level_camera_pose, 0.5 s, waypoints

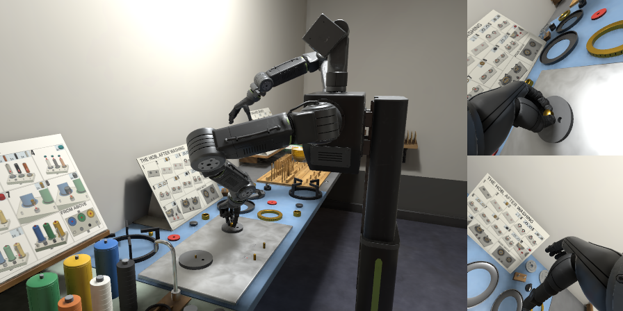R 33 187 1557, 0 100 0, -93 0 36, 81, tips 13 -10 103, 18 89 104, 3 89 105, -11 90 102, -24 88 86. L -5 521 1213, 0 100 -1, 48 -1 -88, 6, tips 14 -30 104, 19 -49 105, 4 -49 105, -8 -33 52, -18 -33 47. Base. Camera 555, 0 21 98, 100 0 0
R508547639500600500407500536081t500500500i500500500m500500500r500500500l500500500 L499630553500600499548499412006t500500500i500500500m500500500r500500500l500500500 B500500500

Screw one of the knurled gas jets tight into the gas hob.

L499630554500600500453500412000t498477489i498512495m500511495r500499497l500500497
